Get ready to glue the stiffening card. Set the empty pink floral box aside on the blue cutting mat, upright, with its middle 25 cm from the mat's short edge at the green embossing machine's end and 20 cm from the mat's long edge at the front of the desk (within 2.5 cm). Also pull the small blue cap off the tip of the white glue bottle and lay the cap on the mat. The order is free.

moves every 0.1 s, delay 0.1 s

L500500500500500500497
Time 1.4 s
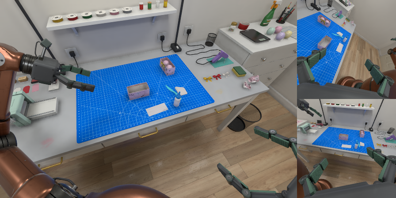C552 R562594282459550576577474558138e644627217 L443597351579557521543471414138e357627293

L502504504
L504511511501501502494
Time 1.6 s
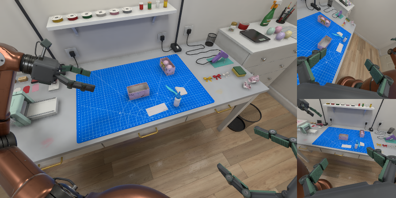C552 R562594283459550576577474558138e644627217 L443597351579557521543471414135e357627293

L507520520502502503500
L510529529503502505492
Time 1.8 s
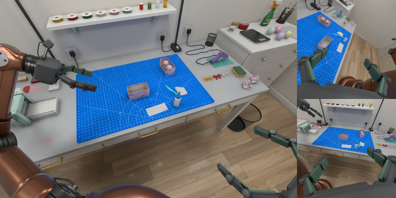C552 R562594283459550576577474558138e644627217 L444599353579558521543472414131e358627293

L513537536504503506500
L516543542504503507490
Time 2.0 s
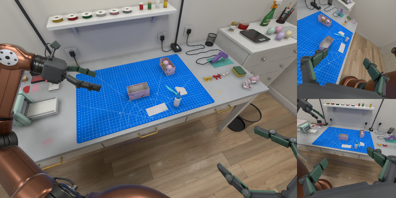C552 R562594283459550576577474558138e644627217 L446605359577560520542476413124e358626295

L518547545504504507500
L519549547505504507491
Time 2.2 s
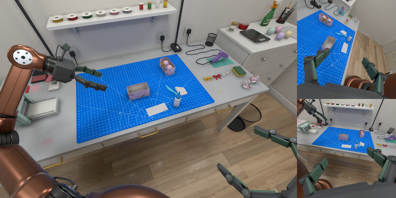C552 R562594283459550576577474558138e644627217 L448610364576562520541478412118e359625296

L519551547505503507500
L520551546505503507491
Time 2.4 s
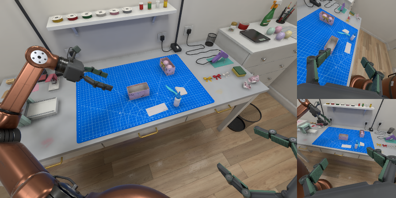C552 R562594283459550576577474558138e644627217 L452620374573565519539483410111e361622300

L521551545505503507500
L522551545506503507494
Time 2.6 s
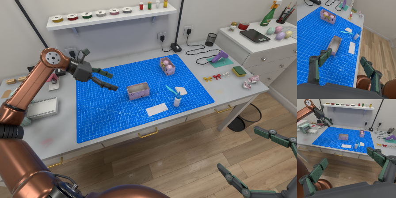C552 R562594283459550576577474558138e644627217 L455629381571568519538486408105e363620303

L523551544506503508500
L525552543506503508500
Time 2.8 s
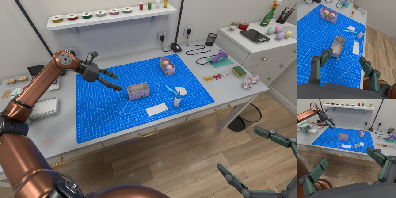C552 R562594283459551576577474558138e644627217 L458635386569569519537489408102e365620306

L526549538505503507500
L526545532505503506500
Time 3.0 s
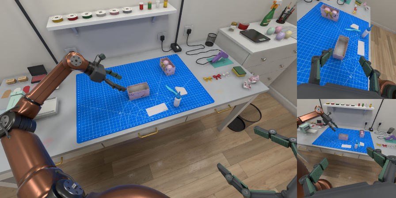C552 R562594283459551576577474558138e644627217 L463645395566573520535494406102e372623313

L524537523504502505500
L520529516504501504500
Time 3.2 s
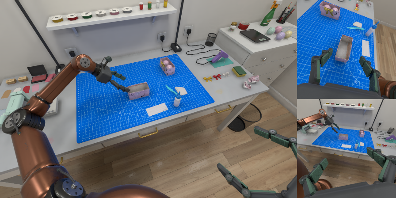C552 R562594282459551576577474558138e644627217 L467652399564574520533497406102e376627317

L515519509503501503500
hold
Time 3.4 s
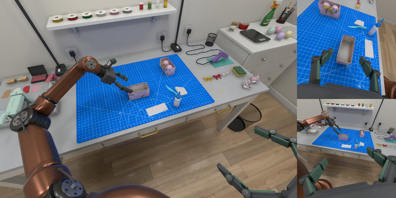C552 R562594283459550576577474558138e644627217 L469656401563575521532499405102e378629319

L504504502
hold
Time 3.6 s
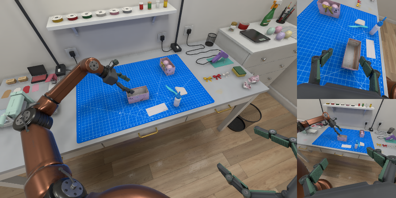C552 R562594283459550576577474558138e644627217 L470657401562575521532500405102e379629320

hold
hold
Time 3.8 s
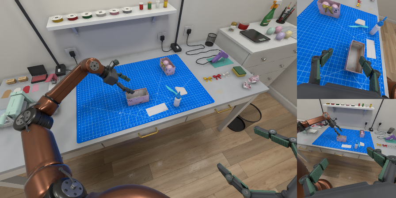C552 R562594283459550576577474558138e644627217 L471657402562575521532500405102e379629320

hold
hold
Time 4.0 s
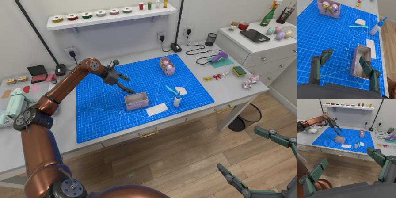C552 R562594283459550576577474558138e644627217 L470657402562575521532500405102e379629320

L498498491
L496496481
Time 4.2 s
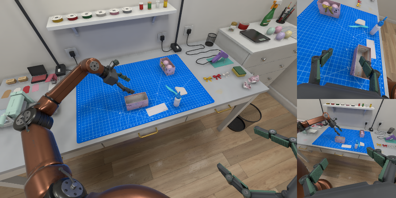C552 R562594283459550576577474558138e644627217 L470657401562575521532500405102e379629320

L493494468500501500500e480492482
L492494459500502500500
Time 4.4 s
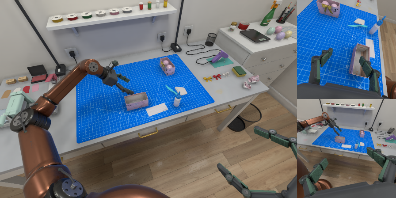C552 R562594283459550576577474559138e644627217 L470657398562575522533500405102e377628318

L492496455499503500500
L494498456
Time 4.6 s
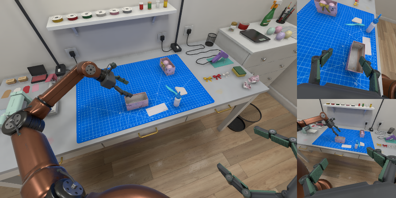C552 R562594283459550576577474559138e644627217 L468656392562575521532501405102e373627315

L499502464
L503506475500502500500
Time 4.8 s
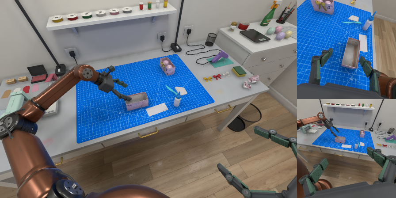C552 R562594282459550576577474559138e644627217 L467655385563575520531500405102e369625310

L504506486
hold
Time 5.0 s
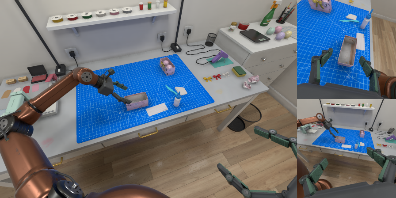C552 R562594283459550576577474559138e644627217 L468656381563575520530501405102e367624307

hold
hold
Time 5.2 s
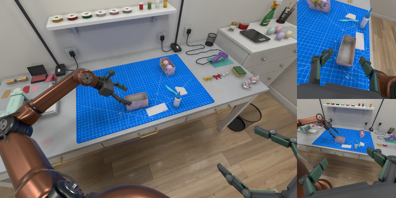C552 R562594282459550576577474559138e644627217 L468657380563575520529501404102e366624307

hold
hold
L506507501
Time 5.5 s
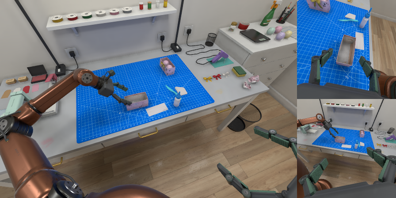C552 R562594282459550576577474558138e644627217 L468657380563575519529500404102e366624307

L512515503500500500496
L520525506
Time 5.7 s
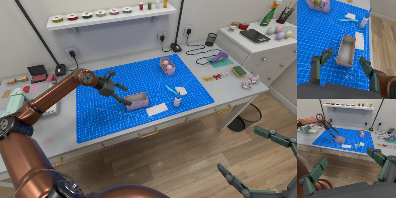C552 R562594283459550576577474558138e644627217 L469658380563575519529500404102e367624307

L525530508500499500492
L526530508
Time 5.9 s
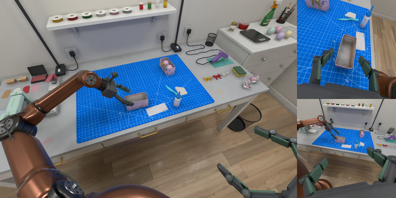C552 R562594282459550576577474558138e644627217 L472662381563575519529500404097e368626309

L524527507500500500495
L518521505
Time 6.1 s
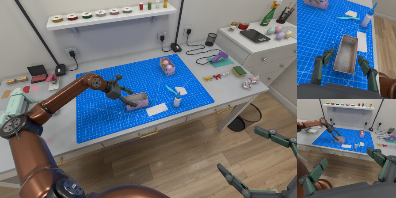C552 R562594282459550576577474558138e644627217 L477667383563576519529500404091e371630311

L512515504
L507508502
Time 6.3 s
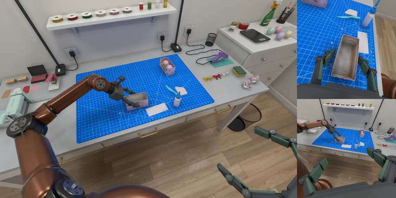C552 R562594282459550576577474558138e644627217 L480671383563575519529500404090e373633313

hold
hold
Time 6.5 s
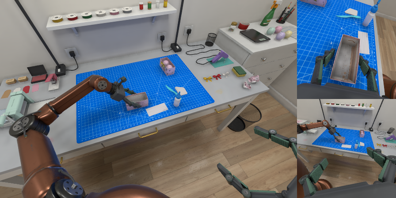C552 R562594282459550576577474558138e644627217 L481672384563576519529500404090e375635314

L501500499500499500472
L500500499
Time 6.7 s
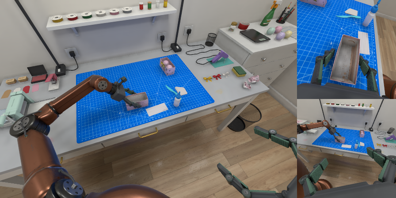C552 R562594282459550576577474558138e644627217 L481672384563575519529500404089e375635315

L500500499500500500500
hold
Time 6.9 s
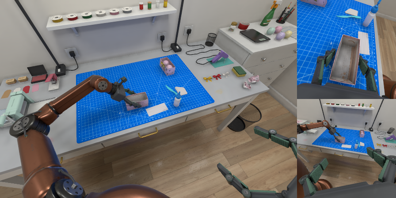C552 R562594282459550576577474558138e644627217 L481672384563575520530500405081e375634314

hold
hold
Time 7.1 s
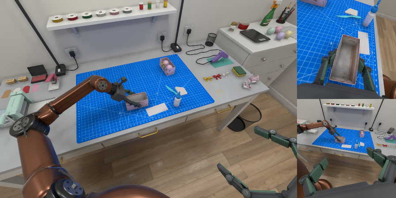C552 R562594282459550576577474558138e644627217 L481672384563575519529500404066e375635314

hold
hold
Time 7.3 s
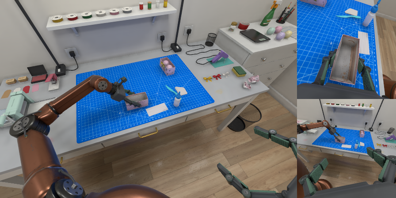C552 R562594282459550576577474558138e644627217 L481672384563575519529500404065e375635314

L500499500
L500496500
L499491500
L497483500
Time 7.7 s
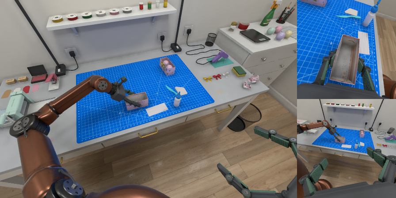C552 R562594282459550576577474558138e644627217 L481672384563575519529500404065e375635314

L495477500
L492476500
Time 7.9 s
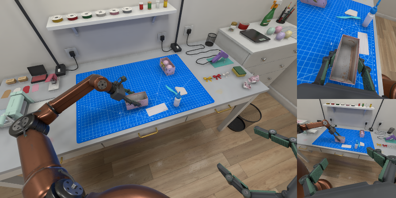C552 R562594282459550576577474558138e644627217 L480669384563575519529500404065e374632315

L489479500
L491487499
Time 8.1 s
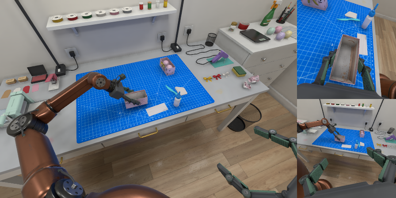C552 R562594282459550576577474558138e644627217 L480666384563575520529500404065e374631315

hold
L498497500
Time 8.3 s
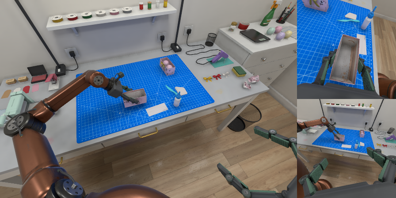C552 R562594282459550576577474558138e644627217 L478663384563575519529500404065e373630314

hold
hold
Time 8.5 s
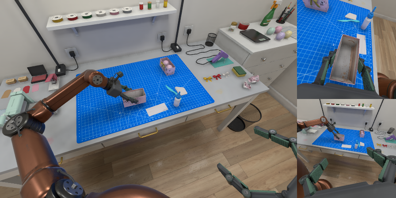C552 R562594282459550576577474558138e644627217 L477663384563575519529500404065e373629314

hold
L489497499
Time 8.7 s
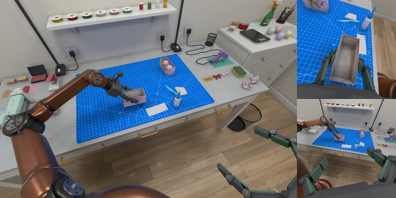C552 R562594282459550576577474558138e644627217 L477663384563575519529500404065e373629314

L476495499500499500500
L460494499
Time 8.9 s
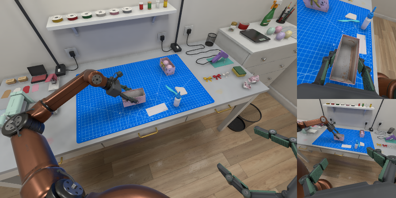C552 R562594282459550576577474558138e643627217 L475662384563575519530500404065e371628312

L449495500500498500500e476490472
L442499500
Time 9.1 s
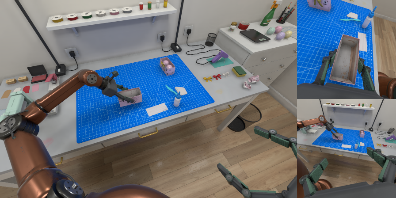C552 R562594282459550576577474559138e644627217 L469661384563575520530500405065e369627310

L441505500
L446514499500499500500
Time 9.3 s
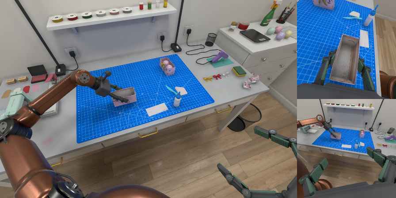C552 R562594282459550576577474559138e644627217 L460661384563575521531500405065e365626305

L455522499
L469526500
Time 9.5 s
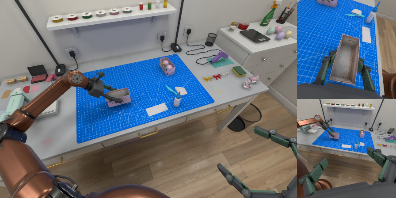C552 R562594283459550576577474559138e644627217 L450664384563575521532500405065e361628298

L482525500
L492520500
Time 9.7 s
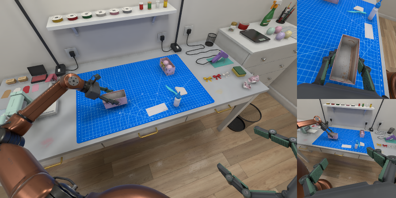C552 R562594283459550576577474559138e644627217 L446669384563575521532500405065e360630296

L497514500
hold
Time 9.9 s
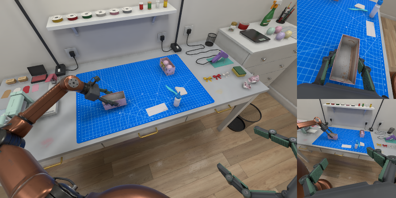C552 R562594283459550576577474559138e644627217 L445671384563575521532500405065e360631296

hold
L500501499
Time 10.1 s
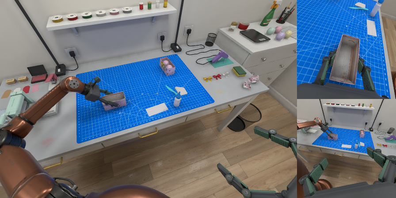C552 R562594283459550576577474558138e644627217 L445672384563575521532500405065e360632295

hold
hold
hold
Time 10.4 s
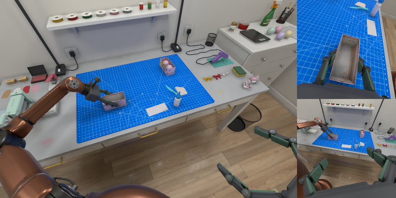C552 R562594283459550576577474558138e644627217 L445672384562575521532500405065e360632295

L500500500500499500523
hold
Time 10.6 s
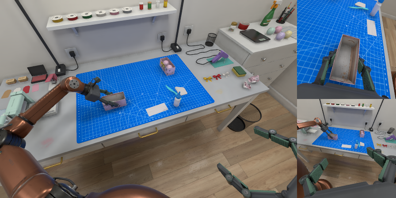C552 R562594283459550576577474558138e644627217 L445672384562575521532500405065e360632295

hold
hold
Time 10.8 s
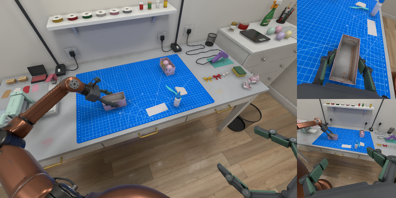C552 R562594282459550576577474558138e644627217 L445672384562575522533500405080e360631295

hold
hold
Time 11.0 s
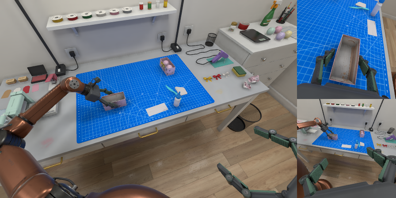C552 R562594283459550576577474558138e644627217 L445672384562575522533500405088e359631295

R500500501500500500494 L500498499500500500508
R499503508499501500500 L499490499
R499506518498501500483 L499480498
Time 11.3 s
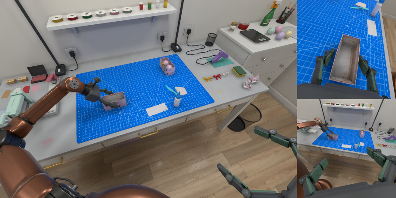C552 R562594283459550576577474558137e644627217 L445672384562575522533500406088e359631295

R498511530496502501500 L501466498
R497514540495503501481 L507456497
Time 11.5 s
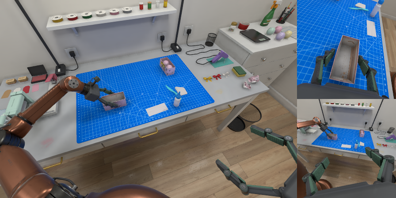C552 R562595286460551576577475558123e643626219 L445669383562575522533500406089e359629295

R497518549494504501500 L520450496500501499500
R496520556493505501477 L533450494500501498496
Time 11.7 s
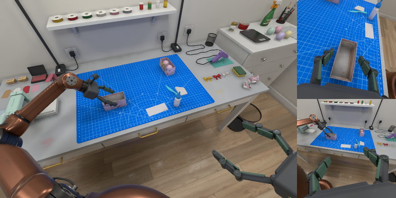C552 R562598293461554575578477558114e642625223 L446662383562575522533500406096e359625297

R496522559492506501500e488498538 L546458494501502497500
R496524561492506501479 L556467494501501496494
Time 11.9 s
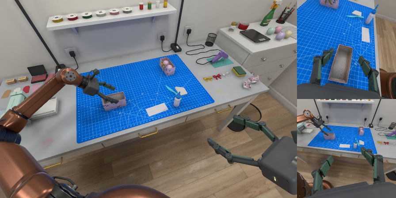C552 R561601302462557573580480557097e641625228 L452654382563575521532500405093e361620300

R495524561493505501500 L562478493501501496500
R495524561493505501477 L566485493501501496497
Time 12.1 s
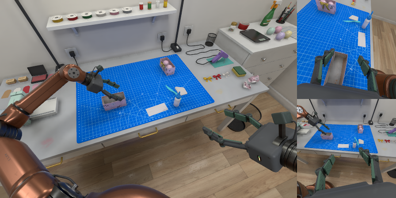C552 R560605311464560572582483555087e638625235 L461649381564573521532500405089e364618304

R495524561493505501500 L568492493502501496500
R495525561493506501479 L569497494502502496496
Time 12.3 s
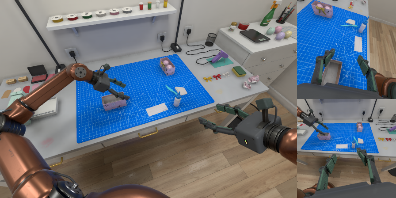C552 R560608319465562570583485554075e637625238 L468647381565573521531500405086e365617306

R494526561493506501500 L569502495502502496500
R494527560493506501476 L570505495501502496497
